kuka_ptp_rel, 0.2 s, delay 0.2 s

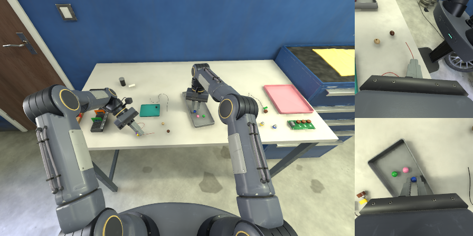R joints -11 74 1 31 -17 89 26, 640 -82 25, -17 4 -98, 18 98 1, 15. L joints 13 53 -3 72 19 89 58, 476 190 33, -43 -66 -62, -90 37 24, 0. Torso joints 493. Camera 52 3 653, 64 1 -77, 2 -100 0

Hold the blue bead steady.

R: PTP_REL {A1 -2.86, A2 -5.34, A3 -0.82, A4 10.68, A5 2.57, A6 -5.84, A7 13.75}
R: GRIP(9.2)
L: GRIP(0.5)
